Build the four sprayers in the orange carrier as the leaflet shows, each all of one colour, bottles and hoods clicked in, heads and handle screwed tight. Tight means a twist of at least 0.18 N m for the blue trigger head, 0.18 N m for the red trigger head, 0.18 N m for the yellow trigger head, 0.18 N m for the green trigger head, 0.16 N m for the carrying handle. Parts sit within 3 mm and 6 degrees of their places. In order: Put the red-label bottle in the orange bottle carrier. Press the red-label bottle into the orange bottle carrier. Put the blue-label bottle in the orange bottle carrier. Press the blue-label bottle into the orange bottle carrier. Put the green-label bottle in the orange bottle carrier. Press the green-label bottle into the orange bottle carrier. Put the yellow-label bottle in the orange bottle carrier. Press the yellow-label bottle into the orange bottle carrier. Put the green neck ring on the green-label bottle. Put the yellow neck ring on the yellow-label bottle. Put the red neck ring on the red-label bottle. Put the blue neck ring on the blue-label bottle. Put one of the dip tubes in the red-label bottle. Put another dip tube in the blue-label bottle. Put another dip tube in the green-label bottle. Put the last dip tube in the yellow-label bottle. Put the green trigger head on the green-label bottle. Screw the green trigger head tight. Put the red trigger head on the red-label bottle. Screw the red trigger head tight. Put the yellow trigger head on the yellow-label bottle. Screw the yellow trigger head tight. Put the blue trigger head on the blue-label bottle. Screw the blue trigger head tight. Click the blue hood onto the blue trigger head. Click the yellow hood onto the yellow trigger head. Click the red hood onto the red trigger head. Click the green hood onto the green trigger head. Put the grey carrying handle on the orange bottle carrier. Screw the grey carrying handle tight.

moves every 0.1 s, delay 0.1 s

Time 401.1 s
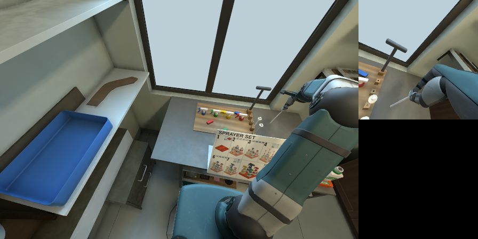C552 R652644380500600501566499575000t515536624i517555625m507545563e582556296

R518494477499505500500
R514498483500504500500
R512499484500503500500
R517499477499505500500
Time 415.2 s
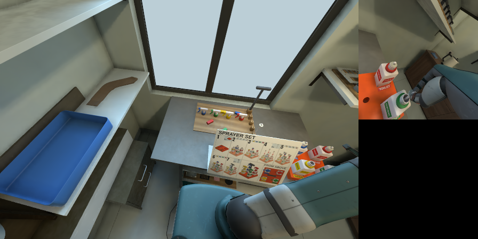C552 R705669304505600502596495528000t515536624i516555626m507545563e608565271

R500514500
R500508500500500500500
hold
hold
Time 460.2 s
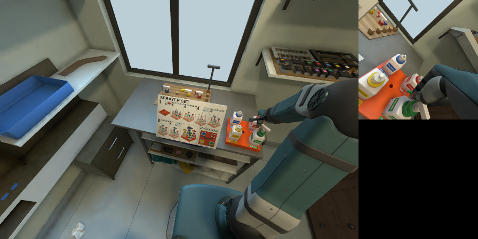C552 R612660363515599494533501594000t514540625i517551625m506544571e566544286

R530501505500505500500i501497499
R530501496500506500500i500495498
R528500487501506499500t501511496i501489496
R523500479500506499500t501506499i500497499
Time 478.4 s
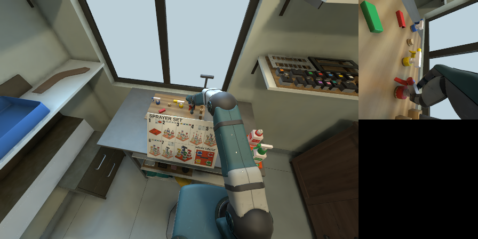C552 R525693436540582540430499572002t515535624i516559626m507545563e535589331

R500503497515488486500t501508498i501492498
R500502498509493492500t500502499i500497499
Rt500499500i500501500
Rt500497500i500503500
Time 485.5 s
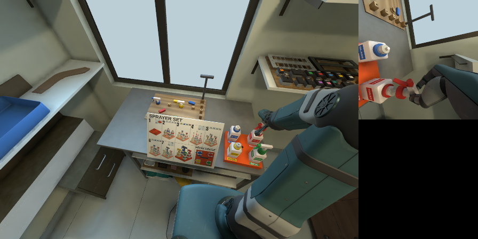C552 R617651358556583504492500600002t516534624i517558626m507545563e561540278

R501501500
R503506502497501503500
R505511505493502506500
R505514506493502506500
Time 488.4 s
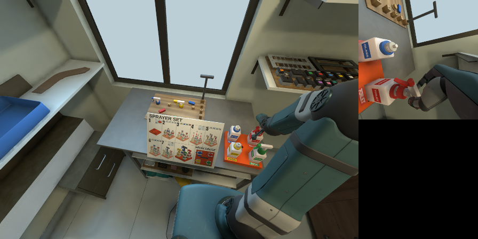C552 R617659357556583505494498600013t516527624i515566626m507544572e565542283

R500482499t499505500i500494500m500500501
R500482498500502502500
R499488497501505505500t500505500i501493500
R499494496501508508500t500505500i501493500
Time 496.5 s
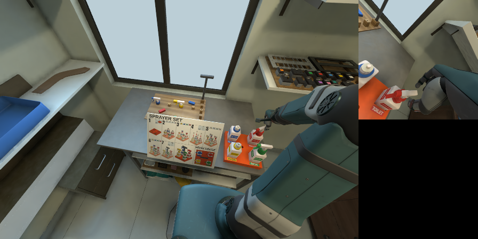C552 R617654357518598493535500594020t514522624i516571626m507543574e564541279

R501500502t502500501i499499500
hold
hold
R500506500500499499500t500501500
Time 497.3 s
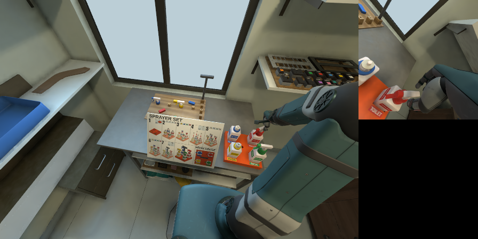C552 R617658358520598493532500595020t515523624i516571626m507543574e566542282

R500503500
hold
Rt500505500i500494500
hold
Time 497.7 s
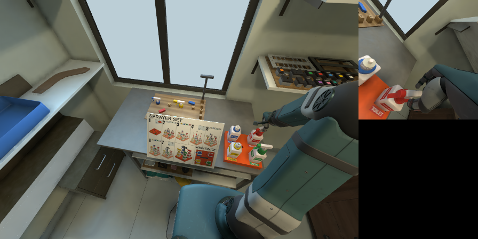C552 R618660358520598493532500595019t515523624i516570626m507543574e567543284

Rt500505500i500493500
Rt500505500i500493500
Rt500504500i500493500
Rt500501500i500497499
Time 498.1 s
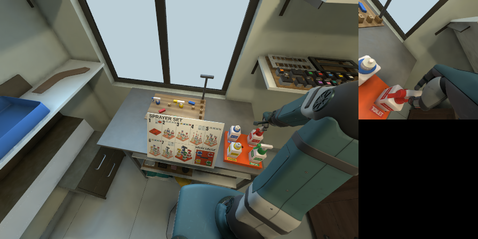C552 R617660358520598493532500595010t515529625i515563626m507543574e567543284

Rt500506498i501492497m500500499
Rt501512496i502488495m500500497
Rt502515496i503485495
R501500500501505503500m500500497
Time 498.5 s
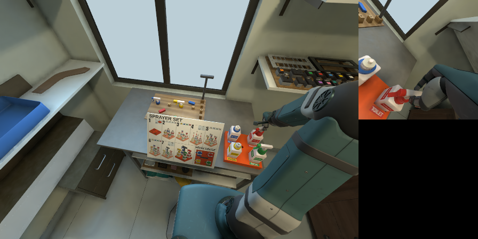C552 R617660358520598493532500595006t515531624i516560625m507544572e567543284

R502500500503509506500i502487496m500500497
R502500499504513508500t501508498i500492498m500500497
R502500499504514509500t501505499i500496499m500500497
R502500499505515509500m500500497
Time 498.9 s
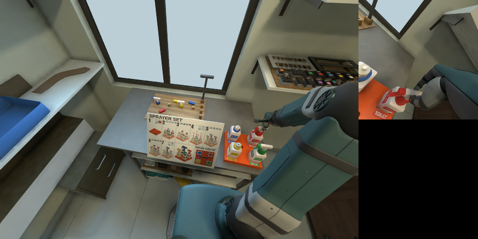C552 R618660358510599495545500589006t515531624i516559625m507544569e567543284

R502500499505515509500m500500497
R502500499506515508500m500500497
R502500499506515508500t502506498i500494498m500501498
R502500498507515508500t503508498i501493498m500501498
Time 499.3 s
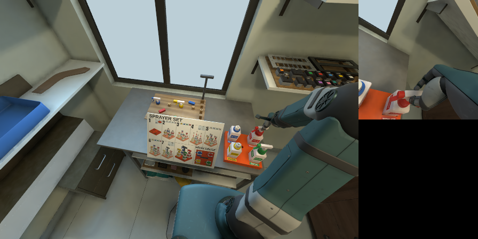C552 R618660358497600502563500578007t514530624i516560625m507544565e568543283

R502501498507515507500t504510497i501491497
R502501497508514507500t505512497i501490497
R502501497508514507500t506513496i501489496
R502501497509514507500t507514496i502487496m500500499
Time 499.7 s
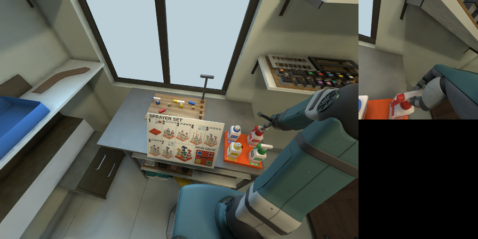C552 R618660358489598515578500563007t512530624i516559625m507545564e568543283

R501501497509514507500
R501501497510514506500
R501502497510513506500t510514496i501487495
R501502497510512505500
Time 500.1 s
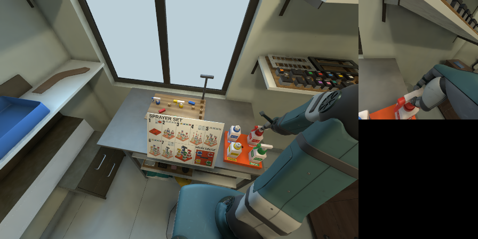C552 R618660357484594531589500546006t510531623i517559626m507545563e568543282

R501502497508510504500
R502501498505506502500t513513497
R502501498
hold
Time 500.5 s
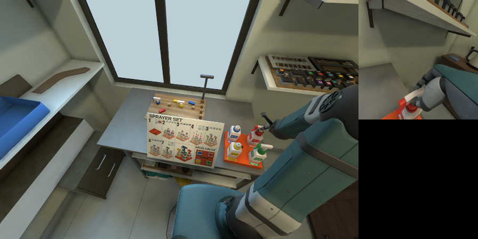C552 R618660357484590542593500536006t508532623i517560626m507545563e569543282

R502501499499500500500t511510498i501490497
R502500499496497499500t504503500i500496499
R502500500493493497500t500499500i500501500
R501499501491490496500t500497500i500503500
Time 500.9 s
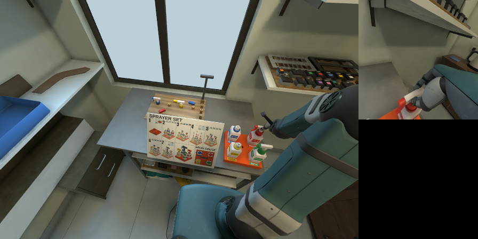C552 R618660357484591538592500539007t509531623i518560626m507545563e569543282

R501499501490488495500t500495500i500505500
R501499501491488495500t503490500i498511499m500499505
R500498502493490496500t505494501i498511499m500498507
R500499501496494498500t505497501i498505500m500498507
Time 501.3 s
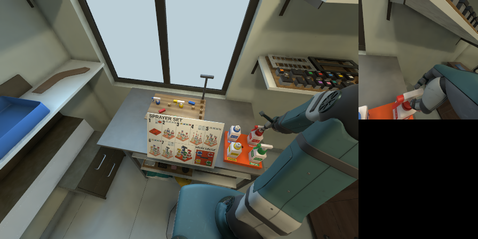C552 R618660357486596522584500554018t510524623i517569625m507544566e568543282

R500499501m499500506
Rt502501500m499501504
Ri500499500m500501503
hold
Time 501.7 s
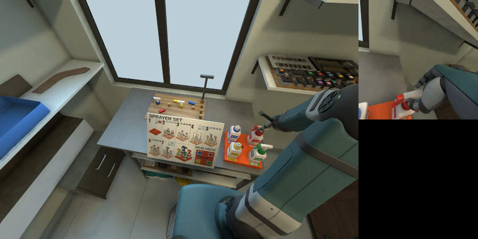C552 R618660357486597519582500557020t514523624i515572626m506543573e568543282

hold
R500489499
R499478500t501503500i500496500
R496478503500499500500i500495499
R490485508500497500500i500497500
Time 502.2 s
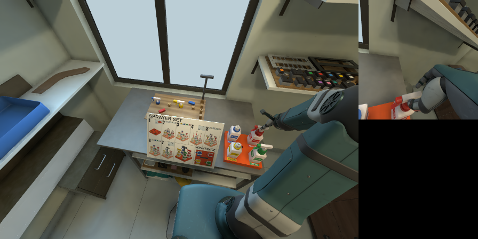C552 R618655357486597520582500557019t515524624i515571626m507543574e566541279

R478492517501495500500t500503499i500495499
R465495525501492501500t500499500i500501500
R456498531501490501500t500504499i500495499
R453499535501489501500t500498501i500501501
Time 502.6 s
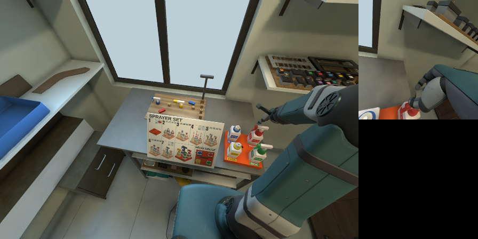C552 R609651364484597519578500563014t515527624i515566625m507543574e562540279

R452499536502489501500t500503499i500496499m500500499
R450500536502490502500t500499501i500502501m500500501
R450500535502490502500i500502500
R450500536501490502500
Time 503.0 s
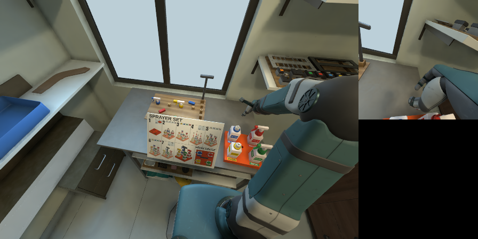C552 R590650378480596518567500574012t515528624i515564625m507543574e559541284

R450500536501490502500
R449500536502491502500
R449501535502491502500
R450501535501491502500
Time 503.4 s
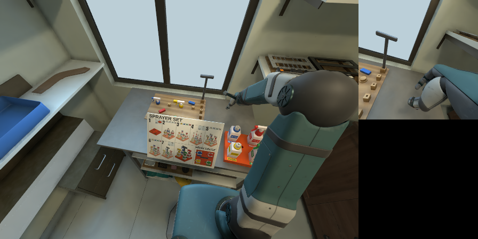C552 R570650392476596517557500582014t515526625i516567625m507544575e554544292

R450501535501492502500
R450502535502492502500
R450505535502493502500
R451509535501493502500
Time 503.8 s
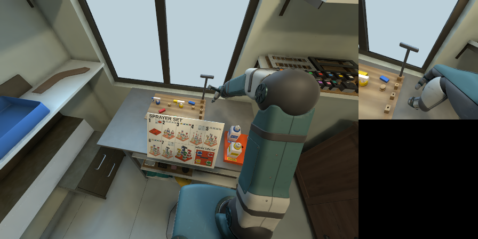C552 R550651407472595514546500589014t515526625i516567625m507544575e549550301

R452513534501494502500
R453517533501494502500
R455522532501495502500
R457527531502495502500
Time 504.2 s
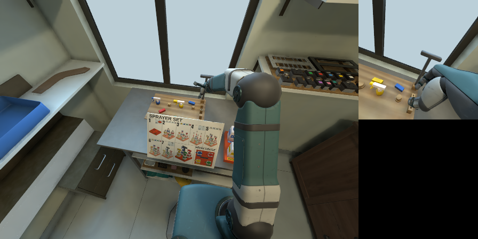C552 R530656421468594512537501593014t515526625i516567625m507544575e542559313

R460533529502496502500
R462536527501496502500
R464537526501496501500
R466537525501497501500
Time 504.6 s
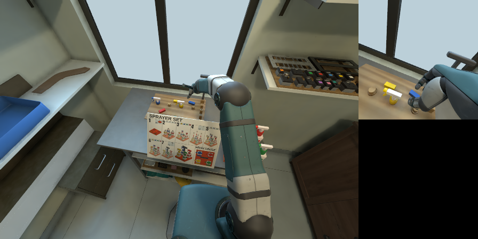C552 R513669433466593511531501595014t515526625i516567625m507544575e535575324

R475533519501498501500
R485527511501499501500
R494515505
hold
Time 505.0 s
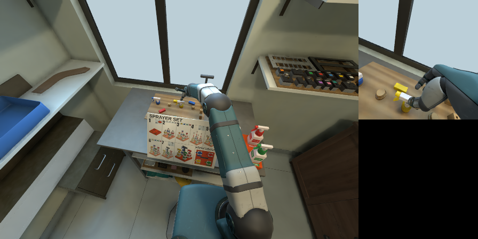C552 R502682441464593509528501596014t515526625i516567625m507544575e531591331

hold
hold
R500511500
R500521500
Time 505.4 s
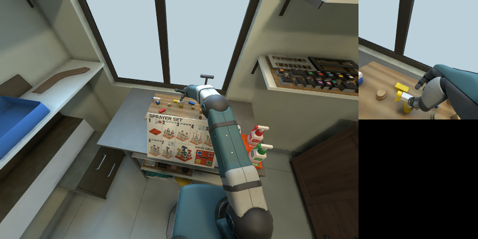C552 R502683441464593510528500596014t515526625i516567625m507544575e530593332

R500523500
R501517500t500506500i500496500
R501509499
Rt500506500i500496500
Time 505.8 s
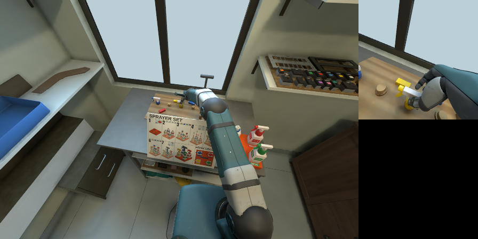C552 R502691441464593510528500596013t515528625i516566625m507544575e530598333

R500500500t500505500i500496500
Rt500505500i500496500
Rt500505500i500496500
Rt500502499i500498499
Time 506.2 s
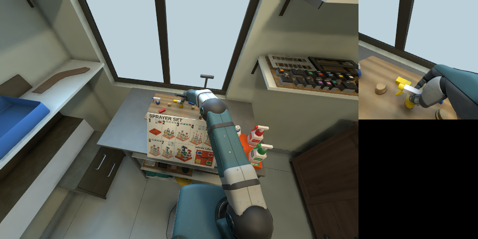C552 R502692441464593510528500596004t515534625i516561625m507544575e530599333

Rt500506498i501495498m500500498
Rt501510496i502491497m500500497
Rt501511496i502490497m500500497
R500499500500499499500m500500497
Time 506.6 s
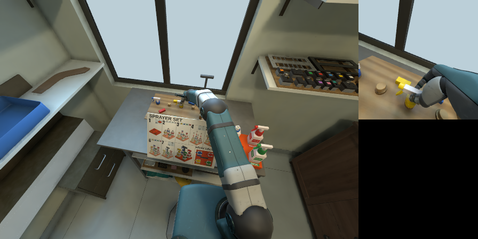C552 R502693441464593510528500596002t515536624i516560625m507544573e530599333

R499499501499493494500m500500497
R498500502498486488500m500500497
R497500502498480483500m500500497
R496499501498477482500
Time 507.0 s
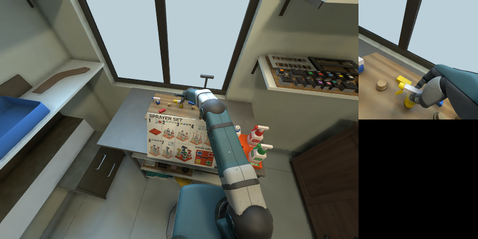C552 R502692442471596506518500598001t516536624i516560625m507544569e529600334

R496500500500476482500t500509497m500500497
R497500500502475482500
R497500499503475482500m500500497
R497500499505475483500
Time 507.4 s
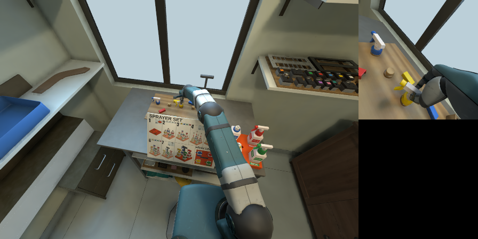C552 R501692442497600500483500599001t516536624i516560625m507544566e528605334

R497501498507476483500
R497501497508476483500m500501498
R497501497510476483500
R498502497512477483500
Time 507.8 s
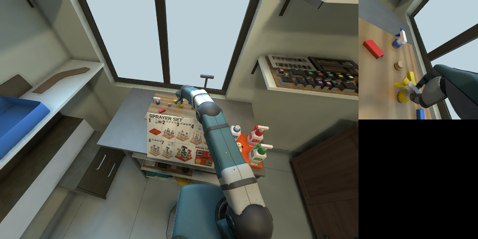C552 R501692441520597512450499586002t516536624i516560625m507544564e526603334

R499502496514478484500
R499502496515480484500
R499502496516483486500
R499502497514487489500t500507498i500493498
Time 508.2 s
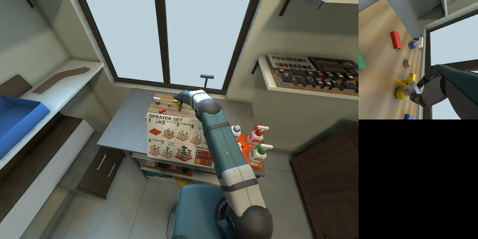C552 R501693441534585539425500566002t516536624i516560625m507545563e525598332

R500501498509493493500t500502499i500498499
Rt500499500i500501500
Rt500497500i500503500
Rt500496500i500504500
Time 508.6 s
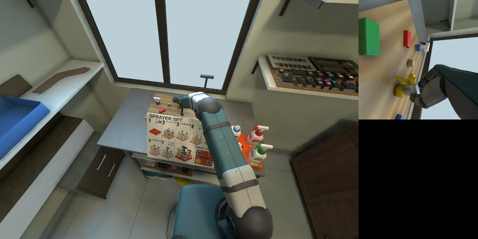C552 R500693441537575555417500556003t515535624i516561625m507545562e524596331

R500500500500500500500
Rt500496500i500501500m500499503
Rm500499506
hold
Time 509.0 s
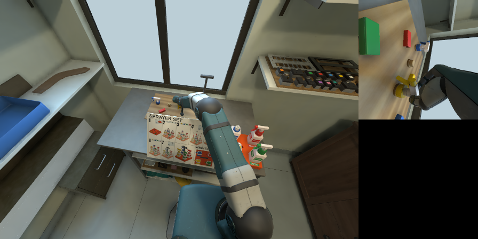C552 R500693441537575555417500556009t515531624i516565625m507545563e524596331

Rt500499500i499500500m500498505
Ri499501500m500498504
Rm499499503
Rm499500502
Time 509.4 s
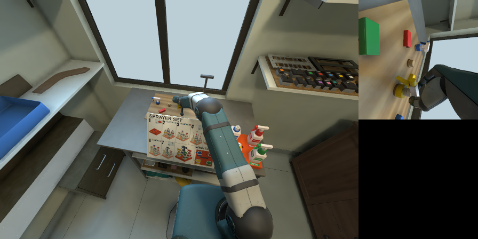C552 R500693441537575555417500556010t515529624i515565625m507542571e524596331

Rm500501502
R500499501497502502500
R500499501494505504500
R501498501493506505500m500501501
R501498501494505504500m499501501
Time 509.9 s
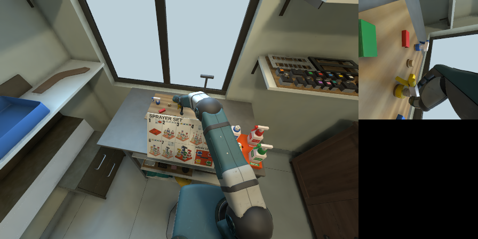C552 R500693441536578551419500558011t515529624i515566625m507543573e524596332

R500498501497503503500
R499500500499501501500
Rm500500501
R500499500t500504500i500496500
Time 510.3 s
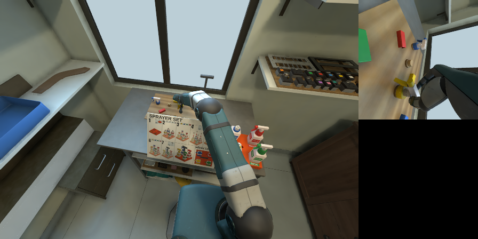C552 R500693441535582545422500562011t515529624i515566625m506543574e525597332

hold
Ri500495500
Rt500503500i501495500
R500500500i501495500
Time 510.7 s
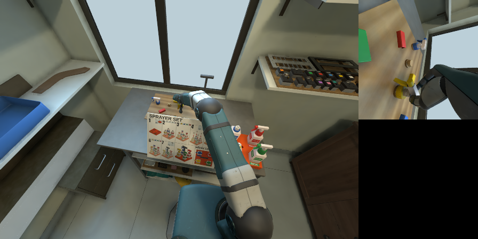C552 R500692441536582545422500562006t515532624i515562625m506543574e524597332

Rt500498500i501495500
Rt500504499i500495498m500500499
Rt501511497i501491496m500500497
Rt502517495i502488495
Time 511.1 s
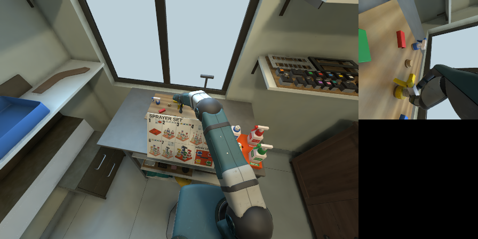C552 R500692441535582545422500562004t515532624i516558626m506543574e524597332

Rm500500497
Ri502487495m500500497
Rm500500497
Rm500500497
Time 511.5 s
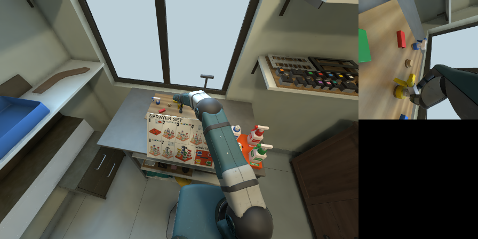C552 R500692441535582545422500562002t515534624i516558625m506544570e524597332

R500498500
R500488499m500500497
R501475497
R503463491m500500497
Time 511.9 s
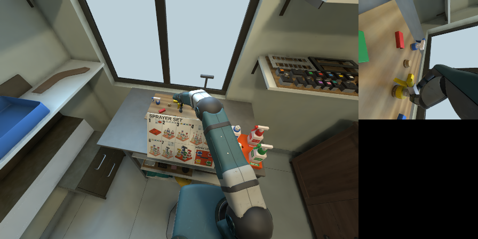C552 R500689440535582545422500562002t515534624i516558625m506544567e525595331

R505455484
R506451480m500501498
R506449478
R507450477
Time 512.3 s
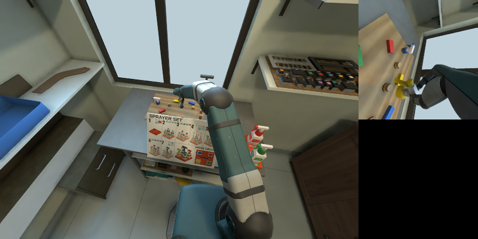C552 R502670434535582545422500562002t515534624i516558625m506545564e526579325

R508451476
R509452473
R509455471
R510461468
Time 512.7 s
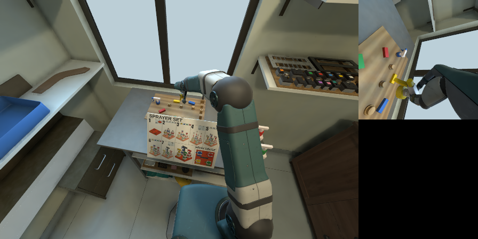C552 R505650423535582545422500562002t515534624i516558625m506545564e529561313

R510470467
R509482473
R507492480
R506497482
